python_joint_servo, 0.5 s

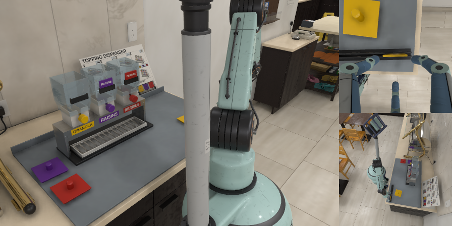R joints 66 33 110 38 35 21, 258 -428 74, 29 2 -96, -44 -88 -15, 81, tips 0 -48 147, 42 24 147, -42 24 147. Torso joints 310. Base. Camera -340 590 698, 61 -63 -49, -71 -70 1
arm.servo_j([1.152, 0.570, 1.920, 0.664, 0.609, 0.361])
arm.gripper.move(0.081)
arm.move_thumb(0.000, -0.048, 0.147)
arm.move_index(0.042, 0.024, 0.147)
arm.move_middle(-0.042, 0.024, 0.147)
torso.move(0.310)
base.move(0.000, 0.000, 0.000)

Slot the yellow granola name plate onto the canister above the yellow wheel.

arm.servo_j([1.134, 0.608, 1.928, 0.722, 0.562, 0.292])
arm.gripper.move(0.080)
